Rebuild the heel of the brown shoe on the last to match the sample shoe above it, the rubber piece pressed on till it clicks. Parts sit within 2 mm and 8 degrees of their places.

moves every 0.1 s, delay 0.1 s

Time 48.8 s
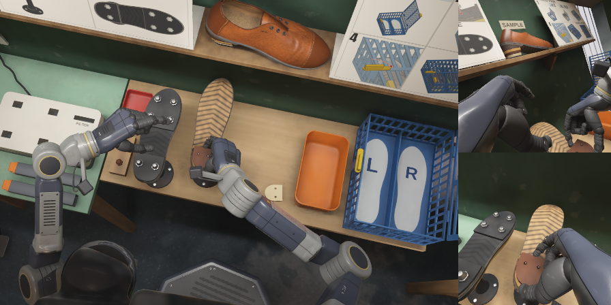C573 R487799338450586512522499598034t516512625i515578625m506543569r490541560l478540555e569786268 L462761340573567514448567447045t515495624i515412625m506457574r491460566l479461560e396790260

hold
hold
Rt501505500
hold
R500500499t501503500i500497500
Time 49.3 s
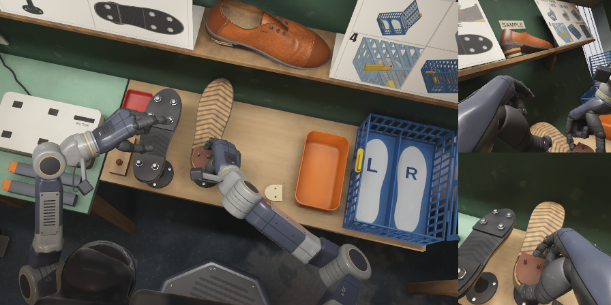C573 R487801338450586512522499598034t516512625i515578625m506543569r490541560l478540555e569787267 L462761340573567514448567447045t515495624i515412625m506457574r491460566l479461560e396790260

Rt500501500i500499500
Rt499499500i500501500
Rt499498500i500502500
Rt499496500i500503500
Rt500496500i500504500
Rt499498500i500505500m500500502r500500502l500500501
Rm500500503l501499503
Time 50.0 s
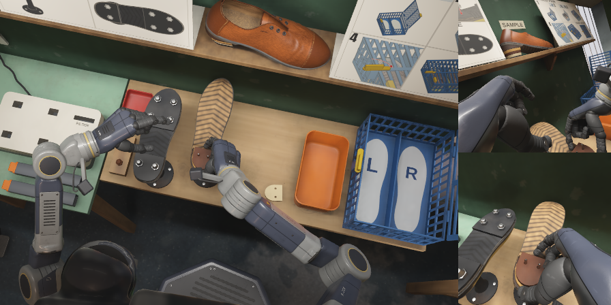C573 R487801338450586512522499598040t516508625i515583626m506543569r490541561l478540555e569787267 L462761340573567514448567447045t515495624i515412625m506457574r491460566l479461560e396790260

Rt499501500m500500504l501498503
R501499499m500500503r500500502l501499503
R501498499m500500502r500500502l500500502
R501491499m500500502r500500502e502494506
R503484498500500499500r500500502l500500501
R510482496499499496500
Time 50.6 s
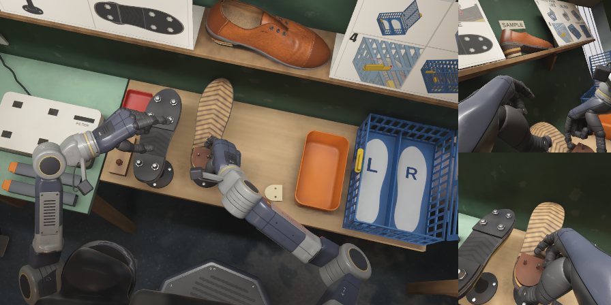C573 R487800338450586512522499598041t515508625i515585626m506543574r490541564l479539559e570786268 L462761340573567514448567447045t515495624i515412625m506457574r491460566l479461560e396791260

R518486493499498493500
R529502491498496488500
R538518488497495484500e521496491
R541526488497495483500e522498486
R541529488497495483500e520500483
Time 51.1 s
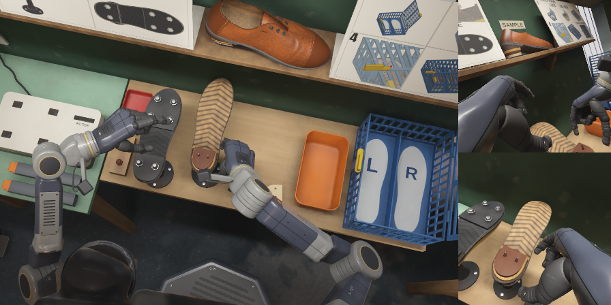C573 R499799334466594507517499599041t515508625i515585626m506543574r490541566l479539559e576782268 L462761340573567514448567447045t515495624i515412625m506457574r491460566l479461560e396791260

R540530487498495483500e519501482
R539530487498495483500e518501482
R538531488498495483500e517501481
R538532488499496484500e516500481
R533532489499497486500
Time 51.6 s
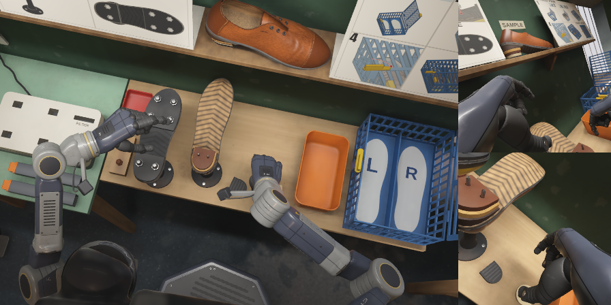C573 R522816328497600501507499600041t515508625i515585626m506543574r490541566l479539559e587783258 L462761340573567514448567447045t515495624i515412625m506457574r491460566l479461560e396790260

R527531492499497489500
R517528495500498493500
R508523497500499497500
R503513498
hold
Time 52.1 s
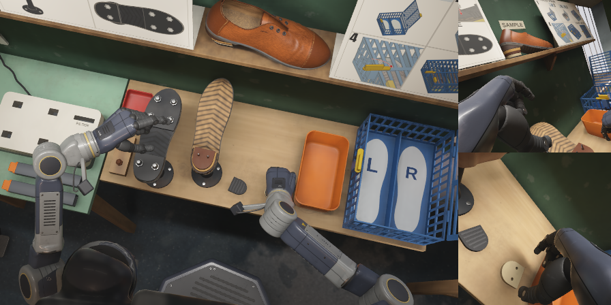C573 R535832325514599501502499600041t515508625i515585626m506543574r490541566l479539559e590785249 L462761340573567514448567447045t515495624i515412625m506457574r491460566l479461560e396791260

hold
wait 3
R499499500
hold
hold
hold
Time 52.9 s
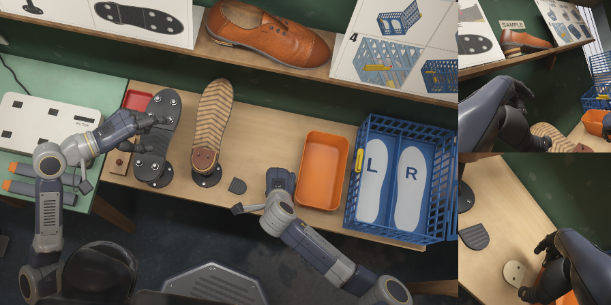C573 R535833325514599501502499600041t515508625i515585626m506543574r490541566l479539559e590785249 L462761340573567514448567447045t515495624i515412625m506457574r491460566l479461560e396791260

R501508498t500501500i500498500e500500499
R502517498t501512499i501487499m500500498r500500499l500500499e499502496
R503522499t500502500i500497500m500501500r500499500l501500500e498505494
R503523499t501515498i501486498m500500498r500500499l500500499e497506495
R502521499t500495500i500506500m500500501r500500501l500500501e497505496
R501516499t500495500
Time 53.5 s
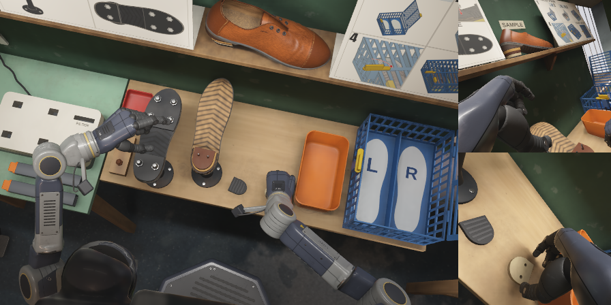C573 R536842325514599500502499600030t515515624i515577625m506544574r490540565l479539559e590787247 L462761340573567514448567447045t515495624i515412625m506457574r491460566l479461560e396791260

R501510499
R501506499
hold
hold
Rt500505500i500495500
